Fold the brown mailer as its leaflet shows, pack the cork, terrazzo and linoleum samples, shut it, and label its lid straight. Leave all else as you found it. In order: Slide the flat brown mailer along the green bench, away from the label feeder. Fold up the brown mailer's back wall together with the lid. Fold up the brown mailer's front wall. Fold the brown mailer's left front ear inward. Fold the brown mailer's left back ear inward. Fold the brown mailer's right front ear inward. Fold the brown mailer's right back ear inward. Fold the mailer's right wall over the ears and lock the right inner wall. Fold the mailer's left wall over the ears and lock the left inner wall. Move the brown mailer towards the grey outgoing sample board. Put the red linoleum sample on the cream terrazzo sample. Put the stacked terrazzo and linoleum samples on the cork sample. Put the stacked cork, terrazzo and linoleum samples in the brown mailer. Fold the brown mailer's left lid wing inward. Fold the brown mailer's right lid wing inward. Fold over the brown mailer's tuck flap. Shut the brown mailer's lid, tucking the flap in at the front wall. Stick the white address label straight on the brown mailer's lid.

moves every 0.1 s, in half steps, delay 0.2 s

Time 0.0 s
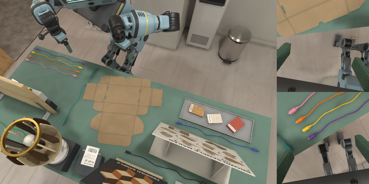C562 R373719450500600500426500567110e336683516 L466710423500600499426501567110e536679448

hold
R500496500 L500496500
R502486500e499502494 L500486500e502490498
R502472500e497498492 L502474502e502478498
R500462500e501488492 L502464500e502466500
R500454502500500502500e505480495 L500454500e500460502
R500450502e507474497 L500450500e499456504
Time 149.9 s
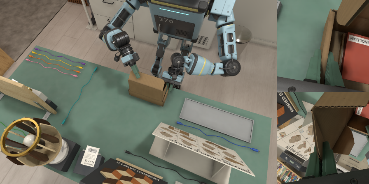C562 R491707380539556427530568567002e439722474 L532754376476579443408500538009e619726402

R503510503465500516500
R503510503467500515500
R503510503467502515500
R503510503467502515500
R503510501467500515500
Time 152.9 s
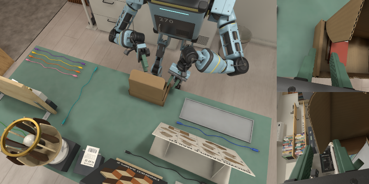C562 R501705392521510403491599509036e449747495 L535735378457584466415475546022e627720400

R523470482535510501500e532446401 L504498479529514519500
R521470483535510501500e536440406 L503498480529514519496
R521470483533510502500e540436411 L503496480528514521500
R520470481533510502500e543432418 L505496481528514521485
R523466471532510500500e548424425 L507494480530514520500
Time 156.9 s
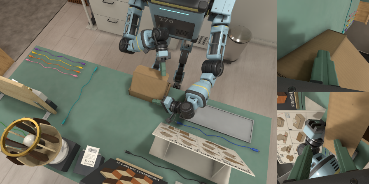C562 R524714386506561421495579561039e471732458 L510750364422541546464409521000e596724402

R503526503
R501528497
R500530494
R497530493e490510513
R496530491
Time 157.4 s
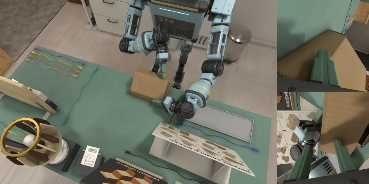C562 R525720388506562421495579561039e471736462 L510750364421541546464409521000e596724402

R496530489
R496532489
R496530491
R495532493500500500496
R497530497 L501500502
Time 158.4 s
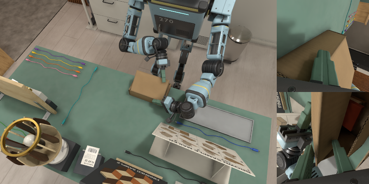C562 R525734388507561421496579561029e469743469 L510750363421541546464409521000e596724402

R501512508
hold
R500502500
hold
R500500500503498501500
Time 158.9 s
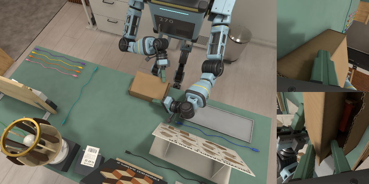C562 R525737390506562421496579561028e469745472 L510750364422541546464409521000e596724402

R497500499516498502500
R497498499529500503504
R496498501536500505500
R497500503538500504512
R496504506536500503500e518470463
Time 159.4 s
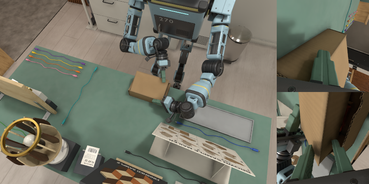C562 R525737391506572431495569572033e471742468 L510749364421541546464409521000e596724402

R496504512531500503525
R496510521523500504500
R498510522512500502500
R500508515504500500500
hold
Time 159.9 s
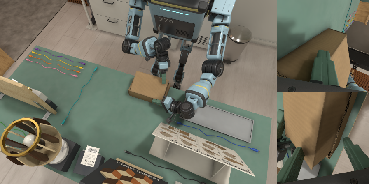C562 R525738394504588453493547588070e476736460 L510750364422541546464409521000e596724402

hold
hold
R501504502
R501510502
R501512504
R501512504
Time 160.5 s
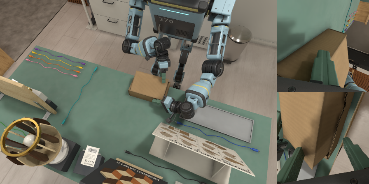C562 R525739396504589454493546588070e476737461 L510750364422541546464409521000e596724402

R501512502
R501512502
R501514502
R501514502
R501512502
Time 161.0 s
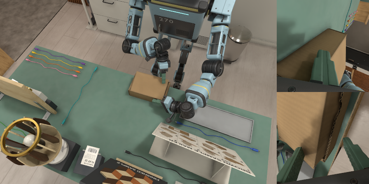C562 R525742396504589454493546588070e475739463 L510750364422541546464409521000e596724402

R501512502
R501512502
R500512500
R500512500
R500514500
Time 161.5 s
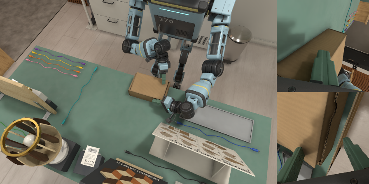C562 R525745397504589454493546588070e475740464 L510750364422541546464409521000e596724402

R500514500
R500512500
R500512500
R500514500
R500514500
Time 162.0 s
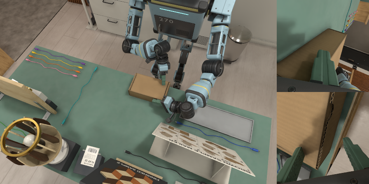C562 R525748397504589454493546588070e475742466 L510750364422541546464409521000e596724402

R500512500
R500514500
R500518500
R500520500504500500500
R500500500504500500500
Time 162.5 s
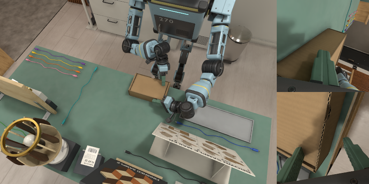C562 R525750397504588452494548588071e475743467 L510749364422541546464409521000e596724402

hold
hold
R500502500
hold
hold
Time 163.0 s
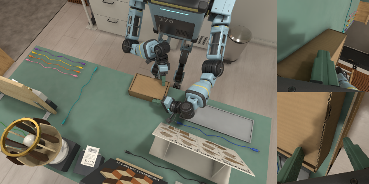C562 R525750397503588453493547588070e475743467 L510750364422541546464409521000e596724402

R490462519 L527472476
R477424535503502501496e478470478 L554446457501498497500
R449422535495510504500e438452479 L557446460508490493500
R419446528489520504494e404448497 L542466477516482485500
R396466520485528506500e392450515 L529482491518478480500
R389476514483530507496e409466530 L518488502518476480500
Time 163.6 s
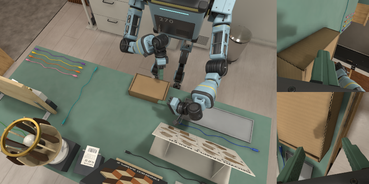C562 R520738403501588452495548588066e469737464 L519741357421542545462409517000e601720399

R387480515484530509500e427484544 L517494506520476479500
R389480514482530509496e438492550 L517494506520476481500
R387480515482532509500e442490553 L517492504520476481500
R387484515482532509496e445492556 L517498506522476478500
R389482514482530509500e448490557 L517492506520476479500
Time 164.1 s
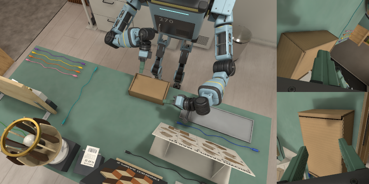C562 R490731407481579441515561578055e445730474 L525737357421550535444417491000e612722399

R388482517482530509496e451488560 L517494506520476479500
R391482518481532507500e455486561 L517494506520476479500
R388480517482532509496e459484559 L517494506520476479500
R388482517484530509500e465484559 L517496506520476479500
R387482519482530509497e467484558 L517494506520474479500
